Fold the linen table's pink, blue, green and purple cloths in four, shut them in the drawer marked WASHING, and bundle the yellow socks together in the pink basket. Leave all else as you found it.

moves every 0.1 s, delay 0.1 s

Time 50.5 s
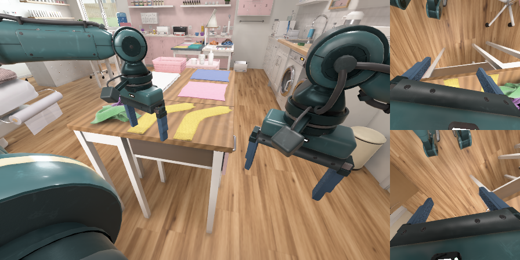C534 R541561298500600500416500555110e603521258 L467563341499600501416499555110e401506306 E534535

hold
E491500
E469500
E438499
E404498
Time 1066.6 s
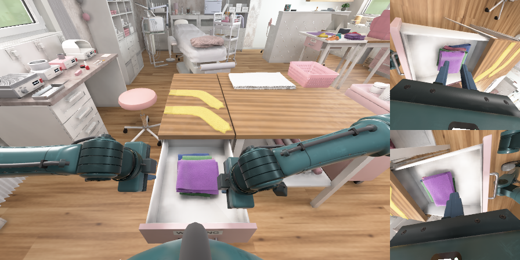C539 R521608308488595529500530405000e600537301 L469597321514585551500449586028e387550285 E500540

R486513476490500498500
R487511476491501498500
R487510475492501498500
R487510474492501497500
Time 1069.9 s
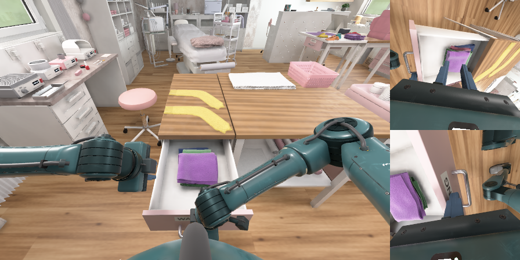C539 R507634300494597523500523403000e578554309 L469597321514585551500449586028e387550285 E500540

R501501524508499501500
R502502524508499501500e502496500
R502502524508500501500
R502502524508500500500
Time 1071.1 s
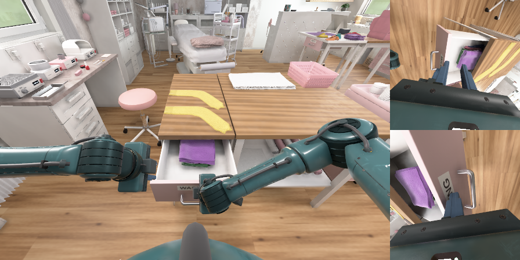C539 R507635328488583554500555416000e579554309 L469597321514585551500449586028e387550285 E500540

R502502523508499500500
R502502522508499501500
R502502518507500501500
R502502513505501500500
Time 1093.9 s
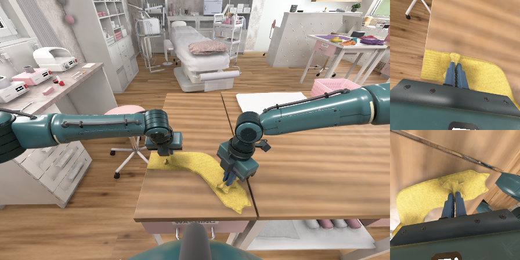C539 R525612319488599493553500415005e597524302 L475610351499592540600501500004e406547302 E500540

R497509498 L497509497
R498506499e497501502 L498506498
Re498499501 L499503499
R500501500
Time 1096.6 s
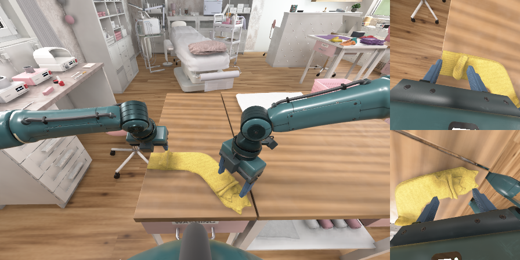C539 R526603316491599495559501420080e598518300 L464598347500590543600500500060e395541295 E500540

R489500515504488495500 L486481490505500500500
R487500518505489495500 L484483488505500500500
R485500521505489495500 L483485487504500500500
R483500524505489496500 L482487486504500500500
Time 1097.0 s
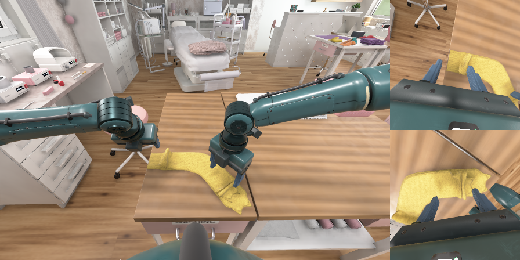C539 R521603323498600501572502431080e588518304 L458591342500587549600500500060e388538288 E500540

R483500524504490496500e474499510 L481489486504500500500
R484500523504491496500e475498508 L481491486504500500500
R484500523504491497500 L482493486503500500500
R483500524504492497500 L482495486503500500500
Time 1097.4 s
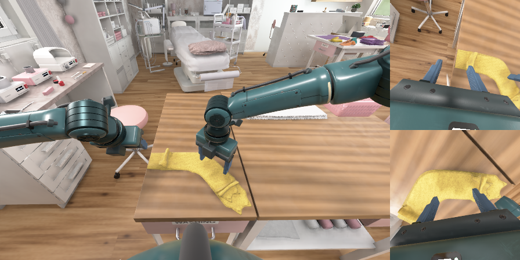C539 R514603333503600506582501442080e577518308 L450587336500584554600500500060e380537278 E500540

R483500524503493497500 L481497486503500500500
R483500523503493497500 L481498486502500500500
R487500518503494498500 L486499489502499500500
R491499513502496499500 L491500493
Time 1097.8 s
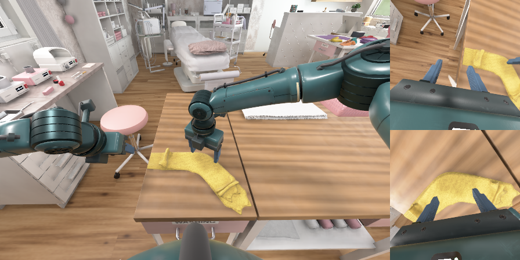C539 R507603342506599511587500451080e568521311 L443585330500582557600499500060e374538268 E500540

R496500507 L495500496
hold
L500500500
hold
hold
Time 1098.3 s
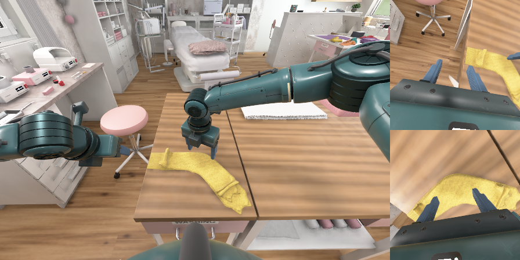C539 R505603344506599512588500452080e567521311 L442586329500582557600500501060e373538266 E500540

hold
R500503500
R500506500
R500510500
R500512501e496503501
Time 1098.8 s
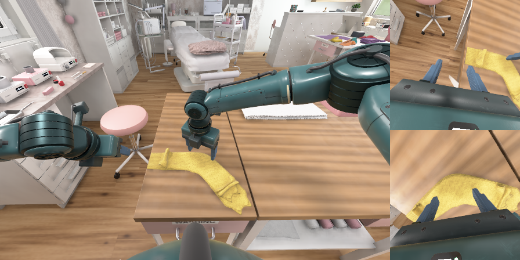C539 R505606344506599512588500452080e567523311 L442586329500582557600500501060e373538266 E500540

R501513501
R500512501501500500500
R500513500
R500513500
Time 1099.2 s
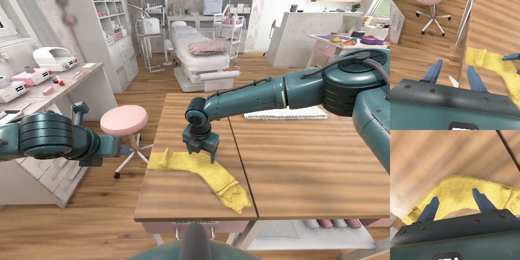C539 R506611344506599512588500452080e565525312 L442586329500582557600500501060e373538266 E500540

R500510501
R501506501
R501503500
hold
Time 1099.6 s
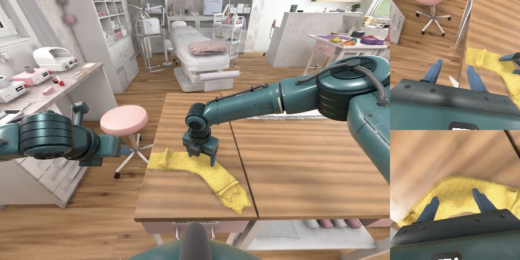C539 R506614345506599513588500452080e565527312 L442586329500582557600500501060e373538266 E500540

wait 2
R500502500
R500503500
R500503500
R500503500
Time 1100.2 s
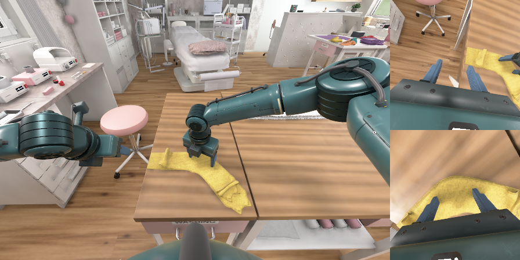C539 R506615344506599512588500452080e565527312 L442586329500582557600500501060e373538266 E500540

R500503500
R500503501
R500503501
R501504501
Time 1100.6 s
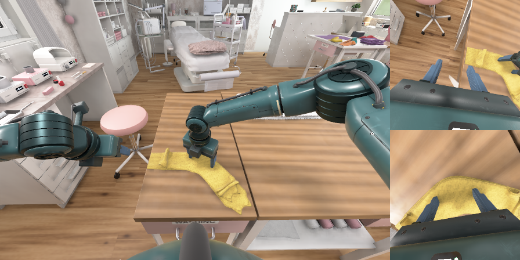C539 R506616345506599512588500452080e565528312 L442586329500582557600500501060e373538266 E500540

R501504500
R501503500500500499500
hold
hold
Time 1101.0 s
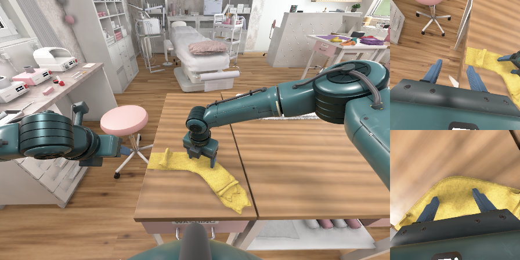C539 R506616345507599513588500452080e564528312 L442586329500582557600500501060e373538266 E500540

hold
R501503501500500500490
R501503501500500500490
R501503500500500500490
R500503500500500500490
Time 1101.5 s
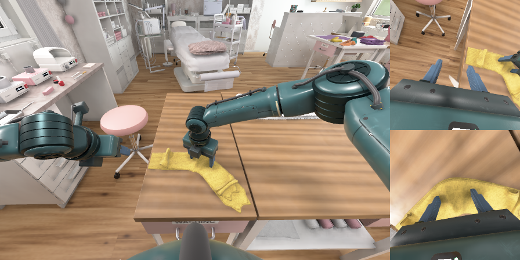C539 R506616345507599513588500452071e565528312 L442586329500582557600500501060e373538266 E500540

R500504500500500500490
R500504500500500500490
R501503499500500500490
R501503499499500500490
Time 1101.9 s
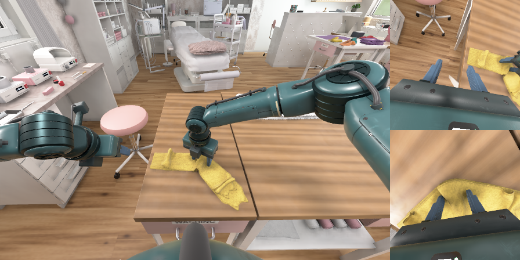C539 R506616345506599513588501452051e565528312 L442586329500582557600500501060e373538266 E500540

R501504500499500500490
R500504500500500500490
R500503500500500499490
R501503499500500499490
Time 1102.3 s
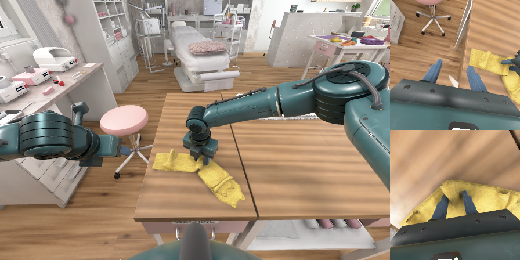C539 R506616345507599513588500452032e564528312 L442585329500582557600500501060e373538266 E500540

R501504499500500500490
R501504500500500500490
R500503500499500500490
R500503499499500500492
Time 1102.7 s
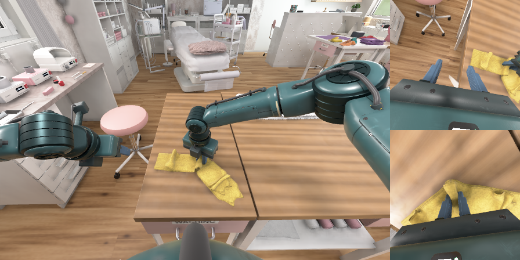C539 R506616345507599513588500452014e564529312 L442585329500582557600500501060e373538266 E500540

R501504499500500500493
hold
hold
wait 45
R501498500500500499500
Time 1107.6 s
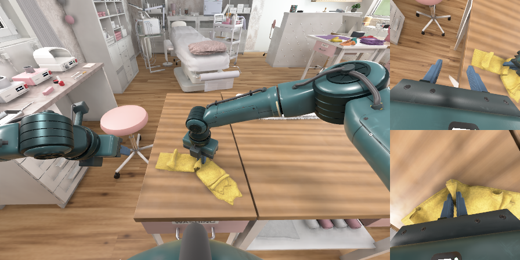C539 R506616345506599513588501452008e565528312 L442585329500582557600500501060e373538266 E500540

R501492500
R500485500501499499500
R500480500502499499500
R499477500503499498500
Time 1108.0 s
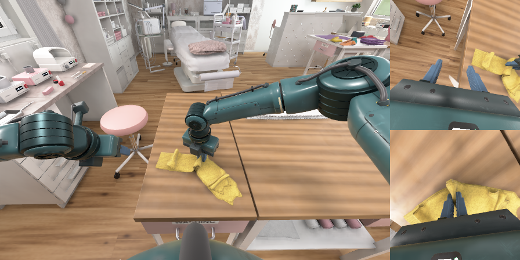C539 R506611345508599515588500453008e565525312 L442585329500582557600500501060e373538266 E500540

R500478501503498498500
R500478501503497499500e501483496
R501477501503497499500 Le501497500
R502477500503497499500
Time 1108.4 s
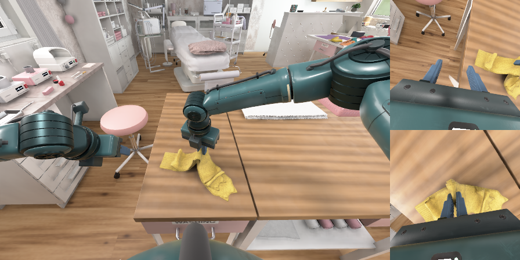C539 R506601345509598520590500457008e566518310 L441585329500582557600500501060e373537266 E500540

R503478500503496499500
R504479501504495500500
R505479501504496500500
R507479500504496499500
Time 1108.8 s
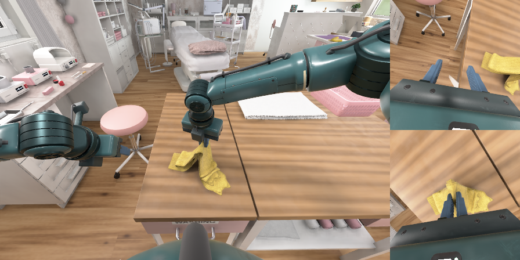C539 R508592345508596526593502462008e570512308 L441586329500582557600500501060e373537266 E500540

R508479500504496499500
R508479500504495500500
R509480501504495500500
R511481501504495499500e513487491
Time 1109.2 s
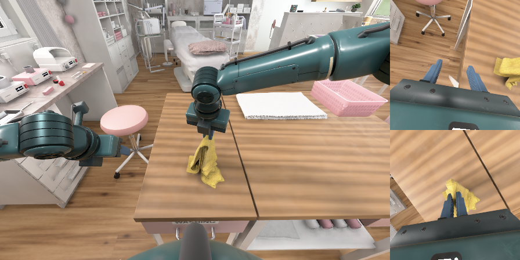C539 R511583346507594532595504469008e576508305 L442586329500582557600500501060e373537266 E500540

R512482501504495499500e515487490
R513483500504495501500e518490489
R514484500503494502500
R516485501503494502500
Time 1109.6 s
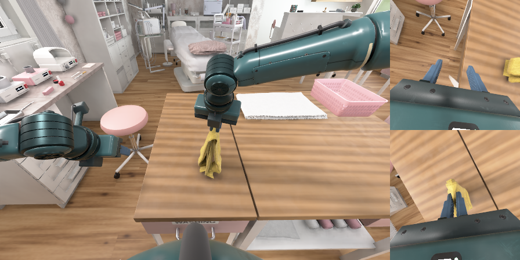C539 R517576346503593538597506477008e583503300 L442586329500582557600500501060e373537266 E500540

R516486501502495502500
R517488501502496501500
R518488501502496501500
R519489500502496502500
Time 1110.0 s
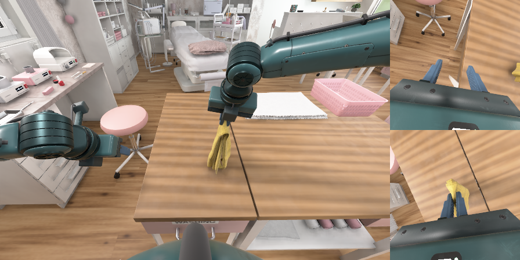C539 R524570346498591541598509484008e593503295 L442585329500582557600500501060e373537266 E500540

R519490500502496502500
R519491500502496502500
R519492501502496502500e521502485
R520493501502496501500
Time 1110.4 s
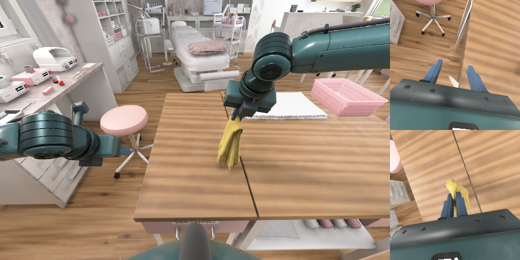C539 R532566347493590544599513490008e603504289 L441585329500582557600500501060e373537266 E500540

R521494500501496501500
R521495500501496501500
R521495500502496502500
R521496501502497502500
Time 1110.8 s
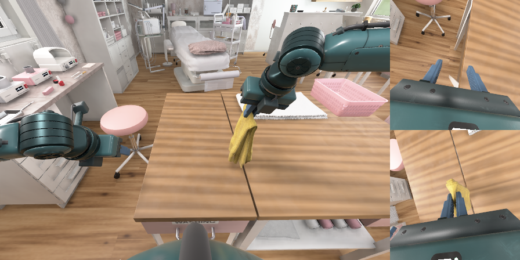C539 R541564347488588545599515496008e612507283 L441586329500582557600500501060e373537266 E500540

R521497501501497501500
R516498500501497501500
R511498500
R506499500
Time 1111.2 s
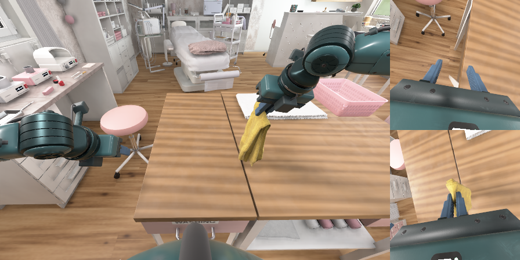C539 R548562347485587546599517500008e618511278 L441585329500582557600500501060e373537266 E500540

hold
hold
hold
hold
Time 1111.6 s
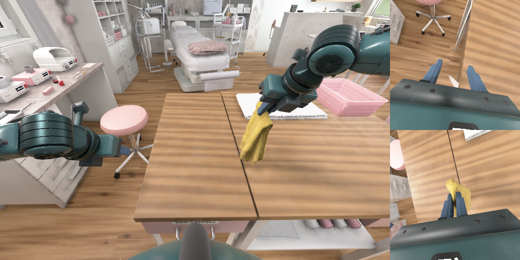C539 R549562347485587546599517500008e618511277 L441586329500582557600500501060e373537266 E500540

hold
hold
hold
hold
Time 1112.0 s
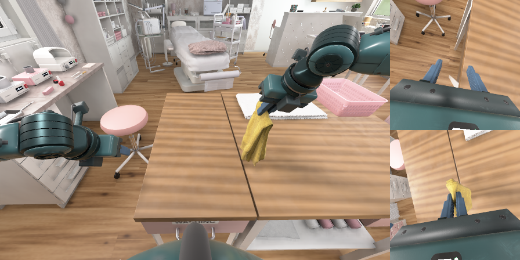C539 R549562347485587546599517500008e618511278 L442586329500582557600500501060e373537266 E500540

hold
hold
hold
hold
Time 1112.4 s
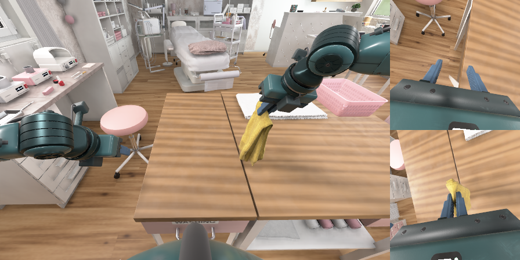C539 R549562347485587546599517500008e618511278 L442586329500582557600500501060e373537266 E500540

hold
hold
hold
hold
hold
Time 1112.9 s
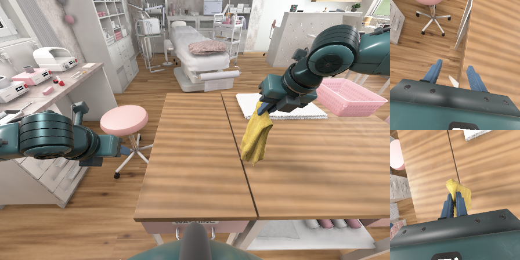C539 R549562347485587546599517500008e618511278 L442586329500582557600500501060e373537266 E500540

hold
hold
R497503500
R493507500e496497504
R489511500500499500500e493496507
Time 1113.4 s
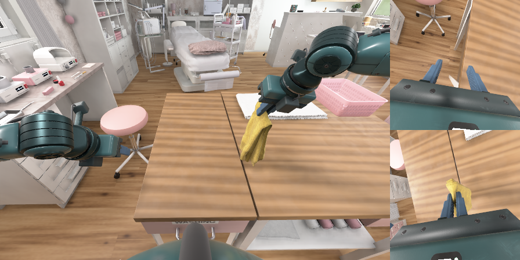C539 R547564347485587546599517500008e617511278 L441585329500582557600500501060e373537266 E500540

R486513500
R485514500
R484514500501500501500
R484514500
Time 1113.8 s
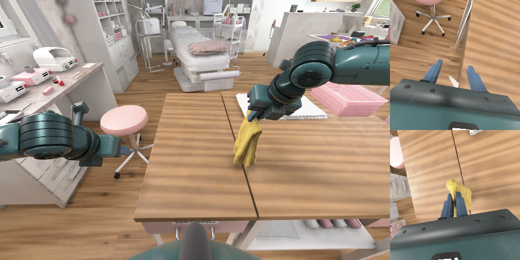C539 R541570347484587547598517501008e614510283 L441586329500582557600500501060e373537266 E500540

R485514500
R485514500
R484513500500499501500
R484513500
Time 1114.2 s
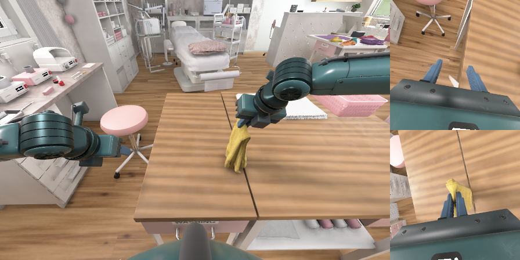C539 R535576347484587547598518501008e609511288 L442586329500582557600500501060e373537266 E500540

R484513499500500502500
R484513499
R483512499
R483512500501500501500e485501512
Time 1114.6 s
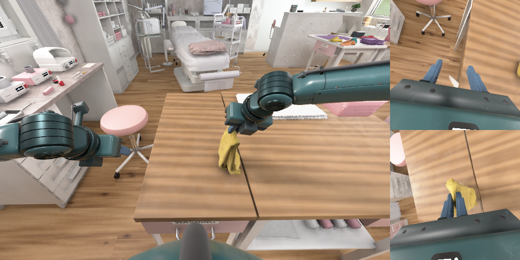C539 R528581346482587546598520501008e604513293 L441586329500582557600500501060e373537266 E500540

R483512500501500502500
R483512499500500503500
R482511499
R482511499500499502500
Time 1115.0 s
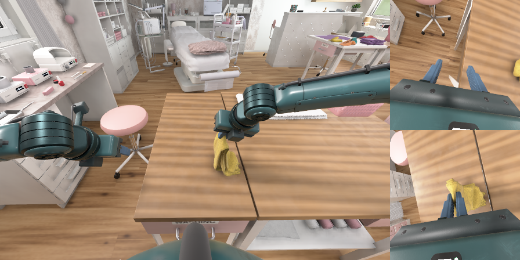C539 R520586346480586547597523501008e599514298 L441586329500582557600500501060e373537266 E500540

R482511499500499503500
R483511499500500503500
R483510499500500503500
R485508499
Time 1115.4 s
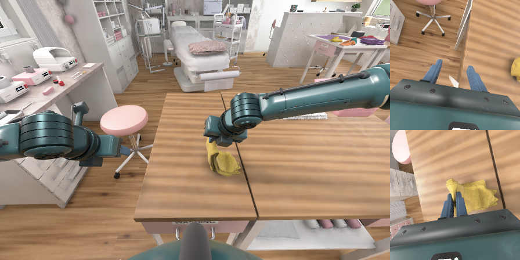C539 R513591346476585546596526501008e594518302 L442586329500582557600500501060e373537266 E500540

R490505500
R495502500500500501500
hold
hold
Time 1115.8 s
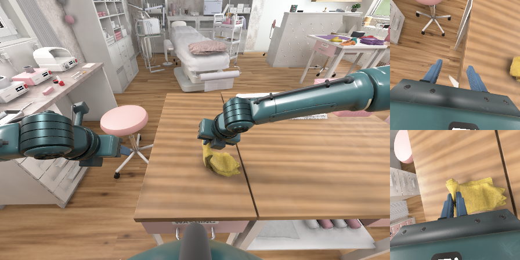C539 R510592346475585546596528501008e592519303 L442586329500582557600500501060e373537266 E500540

hold
hold
R501503500501500503500
R502505499501500505500
R504508499500500508500
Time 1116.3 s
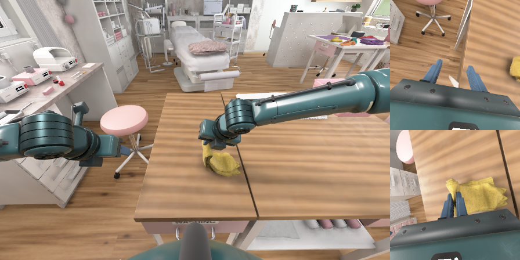C539 R510593345472584547595531501008e594521302 L441586329500582557600500501060e373537266 E500540

R505509499500500510500
R507511499500500511500
R508510498500500511500
R509509498500500510500
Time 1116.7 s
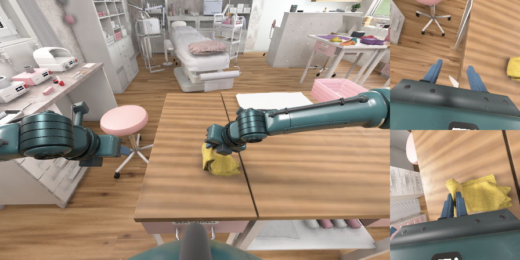C539 R513598345460579547589545501008e603528299 L441586329500582557600500501060e373537266 E500540

R510509499501500509500
R511509499501500509500
R511508499500500509500
R511507499500500508500
